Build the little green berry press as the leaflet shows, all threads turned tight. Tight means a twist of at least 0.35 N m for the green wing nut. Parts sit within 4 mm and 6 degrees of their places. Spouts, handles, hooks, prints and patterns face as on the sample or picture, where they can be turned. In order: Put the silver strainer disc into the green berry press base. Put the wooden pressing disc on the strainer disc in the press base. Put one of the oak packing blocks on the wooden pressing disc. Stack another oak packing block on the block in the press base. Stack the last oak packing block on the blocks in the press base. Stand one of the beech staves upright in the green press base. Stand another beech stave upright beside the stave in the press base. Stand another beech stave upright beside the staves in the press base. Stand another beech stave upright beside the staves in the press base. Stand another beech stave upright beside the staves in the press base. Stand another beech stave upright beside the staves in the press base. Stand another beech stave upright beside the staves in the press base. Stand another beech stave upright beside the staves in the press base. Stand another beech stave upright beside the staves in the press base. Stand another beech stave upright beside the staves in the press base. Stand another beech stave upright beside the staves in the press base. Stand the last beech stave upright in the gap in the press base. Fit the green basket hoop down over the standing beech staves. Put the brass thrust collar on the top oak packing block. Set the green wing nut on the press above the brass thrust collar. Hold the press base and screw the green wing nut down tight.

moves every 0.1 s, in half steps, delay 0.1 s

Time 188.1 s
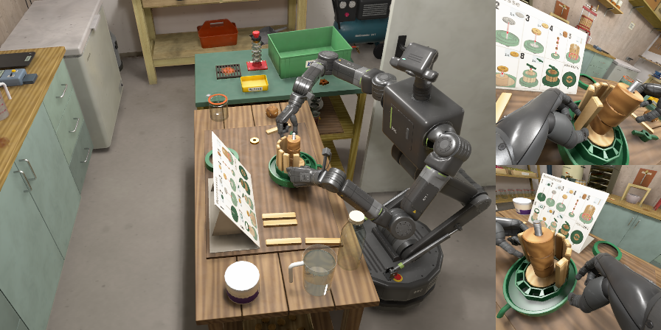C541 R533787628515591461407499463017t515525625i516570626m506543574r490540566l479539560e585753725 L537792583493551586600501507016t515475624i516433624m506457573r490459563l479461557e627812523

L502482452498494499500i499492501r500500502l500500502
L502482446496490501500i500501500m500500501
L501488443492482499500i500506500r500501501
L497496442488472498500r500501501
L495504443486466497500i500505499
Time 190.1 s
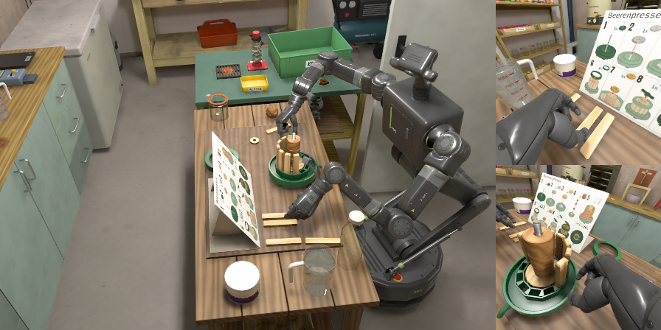C541 R533787628515591461407499463017t515525625i516570626m506543574r490540566l479539560e585753726 L525798529451584524544500590016t515475624i515431625m506457574r490460566l478461559e621804519

L485512446495462485500
L486510444497462484500e463464508
L485510446497464484500
L487508448497466484500
L489508458498472487500
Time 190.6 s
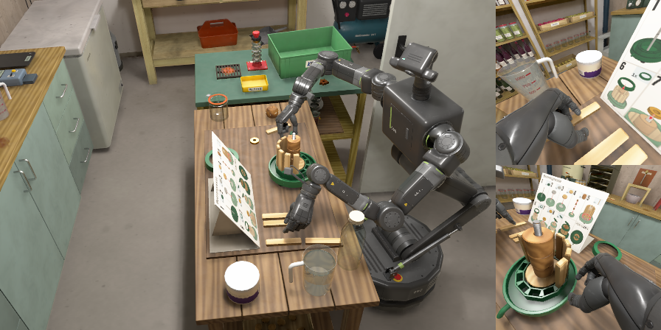C541 R533787628514591461407499463017t515525625i516570626m506543574r490540566l479539560e585753726 L521802515458591506513500599016t515475624i515431625m506457574r490460566l478461559e613797521

L492504469499478491500
L498502482499488496500
L501500492
hold
hold
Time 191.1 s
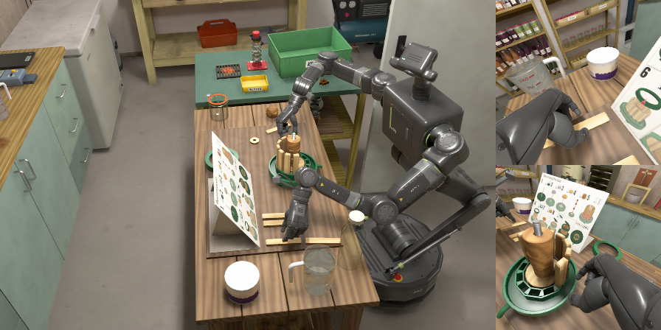C541 R533787628515591461407499463017t515525625i516570626m506543574r490540566l479539560e585753726 L519804508465594499497500600016t515475624i515431625m506457574r490460566l478461559e608792523

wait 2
L503504499
L503510499
L501522498500498500500
L498530499
L500534500
